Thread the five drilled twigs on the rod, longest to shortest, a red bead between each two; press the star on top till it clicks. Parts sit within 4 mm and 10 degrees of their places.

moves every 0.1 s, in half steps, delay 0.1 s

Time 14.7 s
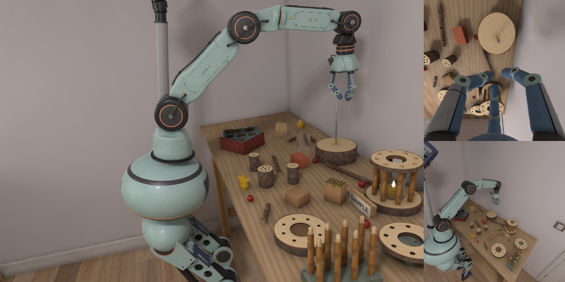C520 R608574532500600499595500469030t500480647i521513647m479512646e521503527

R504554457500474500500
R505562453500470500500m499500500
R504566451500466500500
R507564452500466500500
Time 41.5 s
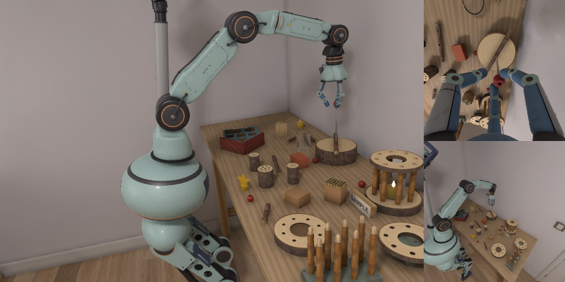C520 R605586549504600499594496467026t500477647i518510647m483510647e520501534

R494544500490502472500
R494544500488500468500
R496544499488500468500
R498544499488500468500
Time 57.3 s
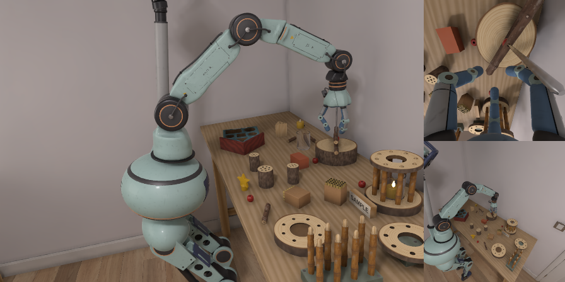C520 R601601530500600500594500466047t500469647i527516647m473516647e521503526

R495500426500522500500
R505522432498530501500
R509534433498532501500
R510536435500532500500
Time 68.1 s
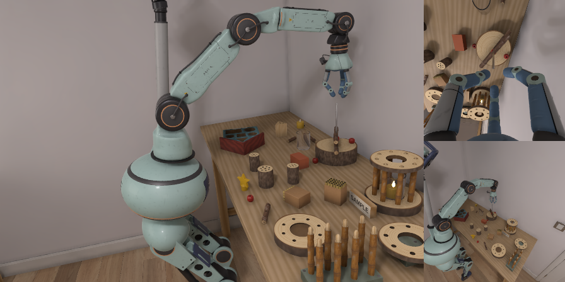C520 R609573547500600500600500490030t500483646i523514646m477513647e524506533

R524500497500464500500
R522500498500464500500
R522502498500466500500
R522502498500466500500
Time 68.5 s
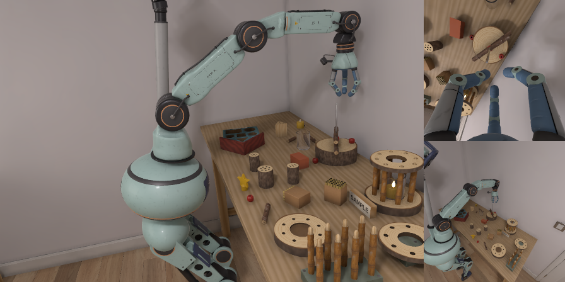C520 R614573546500600500599500517030t500483646i523514646m477513647e529513533

R522502498499466498500
R520504498499466498500
R516512499500468500500
R512540499500482500500
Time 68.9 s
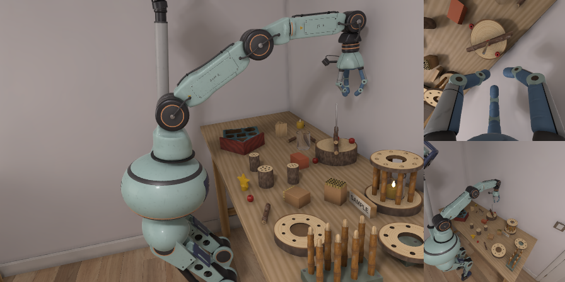C520 R619574546500600500591500542030t500483646i523514646m477513647e534521534

R508572500500494500500
R504586501
R502588499
R502584499
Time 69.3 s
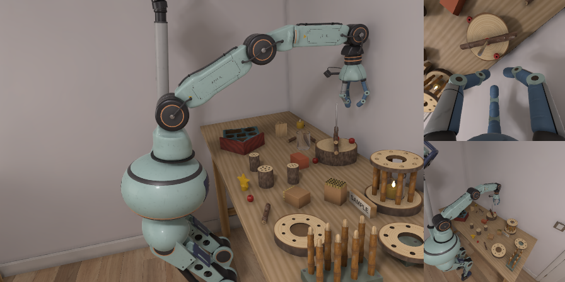C520 R620589546500600500588500547030t500483646i523514646m477513647e535523534

R500578500
R500558500
R500538500
R500518500
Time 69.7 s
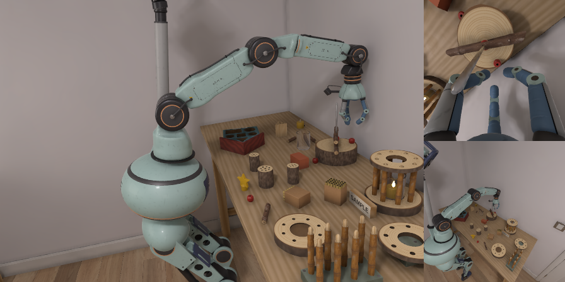C520 R621604546500600500588500547030t500483646i523514646m477513647e536526534

hold
hold
hold
hold
R500508500
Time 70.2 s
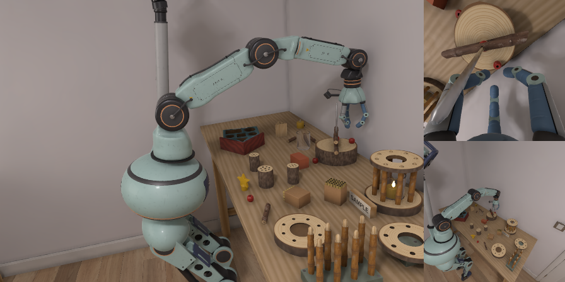C520 R621606546500600500588500547030t500483646i523514646m477513647e536526534

R500518500
R500534500
R499544498
R499548498
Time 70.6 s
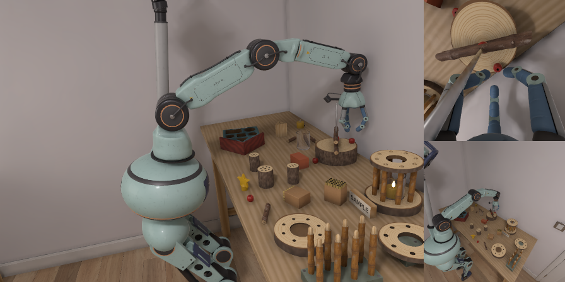C520 R621612546500600500588500547030t500483646i523514646m477513647e537528534

R500544500
R498538501
R500528500
R500520500
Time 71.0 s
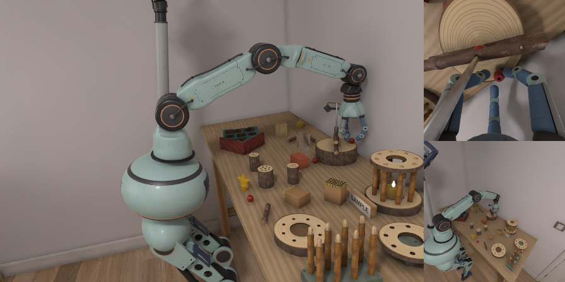C520 R620621546500600500588500547030t500483646i523514646m477513647e538531534

R500516500
hold
hold
hold
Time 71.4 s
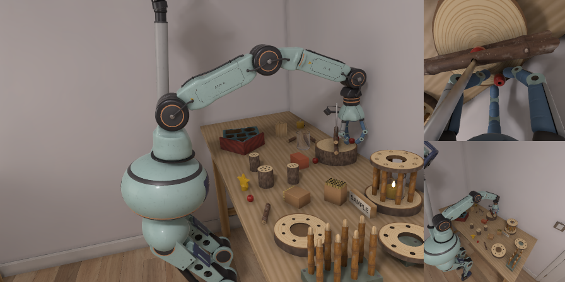C520 R620623546500600500588500547030t500483646i523514646m477513647e539532534

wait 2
Ri498498501m503499501
hold
Ri498498501m503498500
Ri497498500m504497499
Ri496498500m504497499
Ri496498499
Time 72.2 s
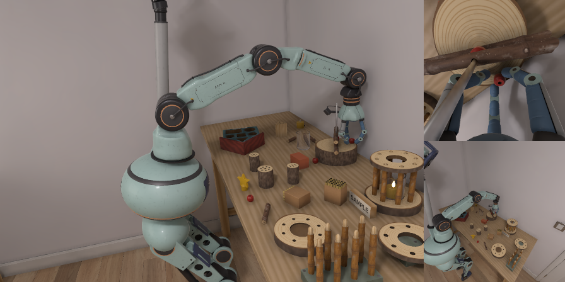C520 R620623546500600500588500547025t500483646i520511647m481511647e539532534

Ri496498499
Ri495498498m503499499
Ri494498498m505499499
Rm506500498
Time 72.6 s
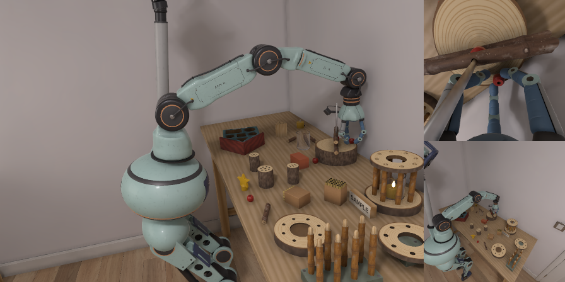C520 R620623546500600500588500547023t500483646i518510647m482509647e539532534

Ri494499498m507500498
Rm508501497
R500498500
R500488500
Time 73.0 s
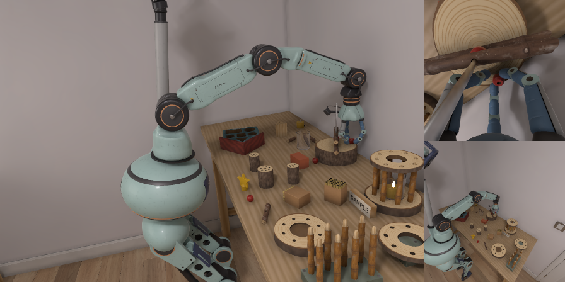C520 R620623546500600500588500547022t500483646i518510647m483510647e539532534

R500472500
R500446500
R500424500
R500414500
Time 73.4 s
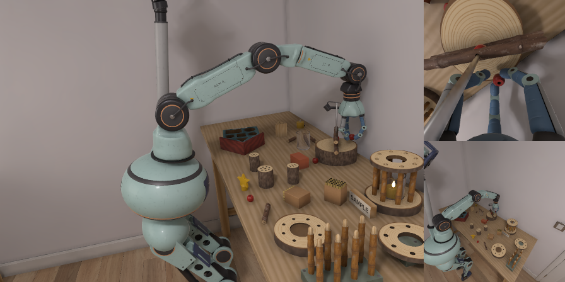C520 R620614546500600500588500547022t500483646i518510647m483511647e537527534

R500410500
R501408502
R500416500500502500500
R500430500500514500500
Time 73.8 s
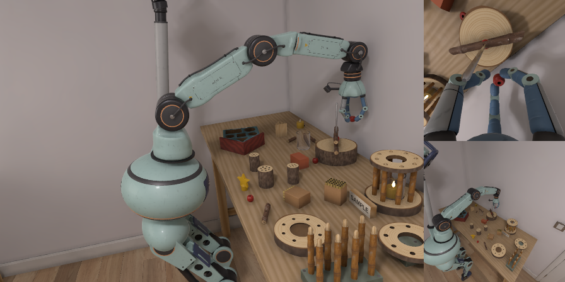C520 R620595546500600500588500547022t500483646i518510647m483511647e534522533

R500448500501528502500
R500458500501534502500
R500458500500536500500
R498458499500536500500
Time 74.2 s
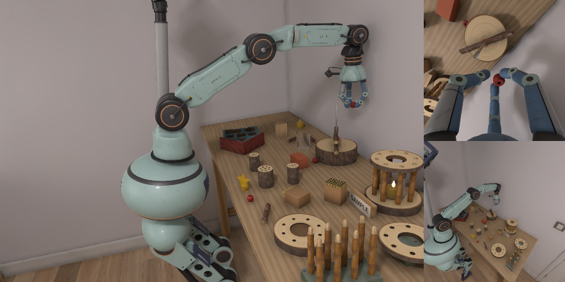C520 R621583546500600500596500528022t500483646i518510647m483511647e534521533

R493460498500536500500
R488470495500536500500
R481476493501536502500
R474486489501536502500
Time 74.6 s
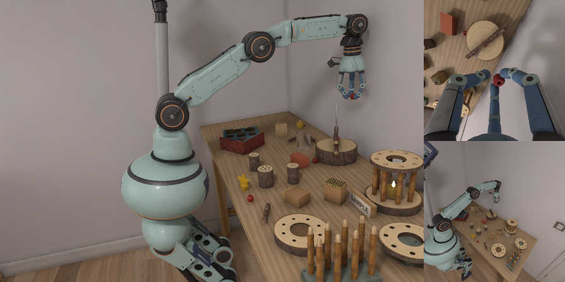C520 R619575545500600500600500500022t500483646i518510647m483511647e532517533

R467494487500534500500
R463498488500532500500
R463500488500530500500
R474502491498522501500
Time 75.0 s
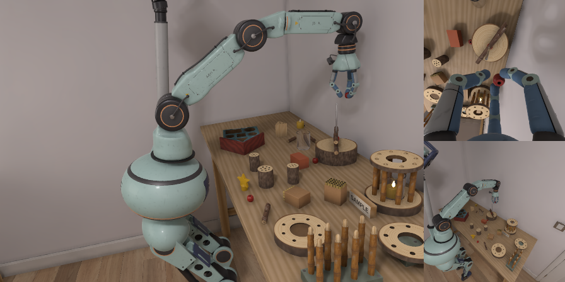C520 R611574542500600500597500475022t500483646i518510647m483511647e524506531

R486502494498514501500
R495500497
R498500499
hold
